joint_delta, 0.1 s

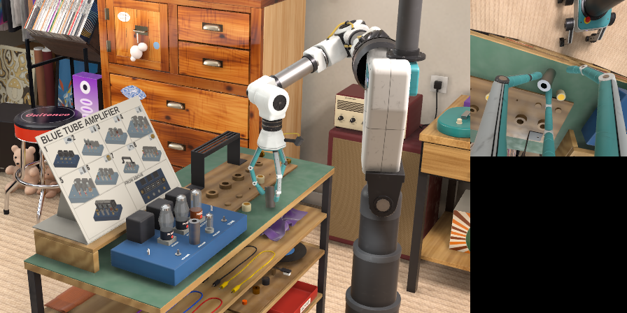R joints 43 85 -70 122 -109 70 166, 302 -349 52, 0 0 -100, 59 81 0, 51, tips 0 -23 200, 43 25 199, -20 12 200. Torso joints 488. Base. Camera 149 1747 992, 12 -92 -37, -99 -13 1

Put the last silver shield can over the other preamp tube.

R498496499506494503510499t500500500i500500500m500500500 B500500500
